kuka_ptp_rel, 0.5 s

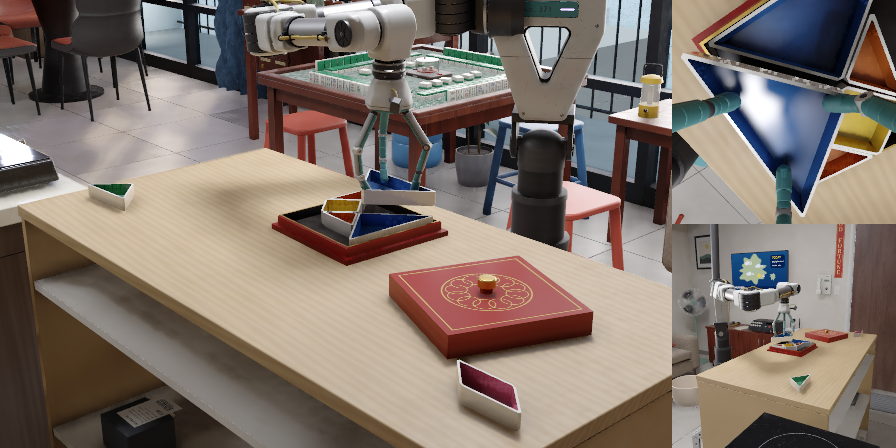R joints 78 67 -72 117 -92 98 -32, 411 -264 78, -1 -1 -100, -17 -99 1, 81, tips 0 -50 199, 39 23 199, -40 23 200. Torso joints 370. Base. Camera 2136 81 652, -91 -23 -35, -25 97 -1

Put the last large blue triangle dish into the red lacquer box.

PTP_REL {A1 -0.97, A2 -0.17, A3 -1.98, A4 -0.58, A5 -1.67, A6 -1.90, A7 -0.36}
GRIP(115.7)
